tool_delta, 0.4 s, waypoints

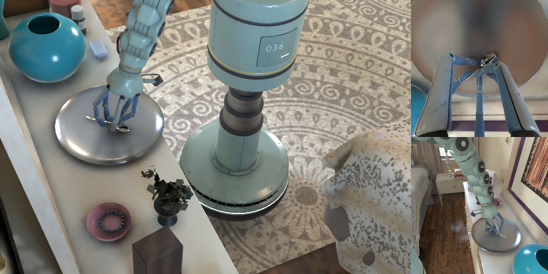R -185 1254 1138, -27 96 -7, -56 -21 -80, 35, tips 0 -23 191, -12 4 178, 13 18 192, -15 20 192, -24 -8 192. Camera 1275, 4 75 66, 100 -6 0

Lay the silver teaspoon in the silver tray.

R502500485500500500503t500497500i500500500m500501501r500500500l500500500
